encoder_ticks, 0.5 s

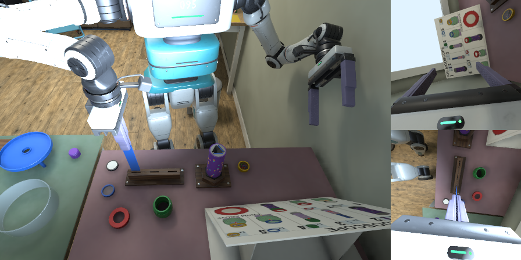R joints 97 54 -93 111 -85 91 -21, 428 -238 937, 0 0 -100, 98 -21 0, 2. L joints -1 37 24 130 -116 68 -97, 505 307 1020, 84 -38 -39, -38 11 -92, 128. Torso joints 340. Base. Camera 786 -145 1386, -62 18 -76, 24 97 3
3149,2660,995,3310,1079,3086,1811,2,2040,2472,2320,3530,724,2820,947,128,340,0,0,2048

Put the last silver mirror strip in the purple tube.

3250,2539,1024,3258,1164,3160,2207,0,2037,2469,2320,3529,723,2818,944,128,342,0,0,2048
